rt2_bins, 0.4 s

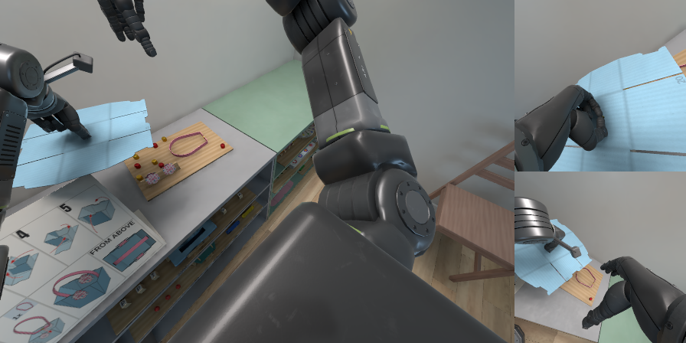R 462 -166 502, 0 0 -100, 100 0 0, 96, tips 15 -12 123, 21 106 124, 4 106 125, -13 107 122, -28 104 102. L 609 11 303, 0 0 -100, -100 -8 0, 0, tips 17 -36 106, 19 -52 108, 7 -44 67, -10 -42 59, -22 -41 54. Base. Head -45 52. Camera 48 -58 600, 43 -43 -79, -71 -71 0

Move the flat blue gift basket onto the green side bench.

0 128 128 128 128 128 128 0 128 128 128 128 128 128 128 128 128 128 128 128 128 128 128 128 128 128 128 128 128 254 128 128 128 128 128 128 128 128 128 128 128 128 128 128 128 136 93 132 128 128
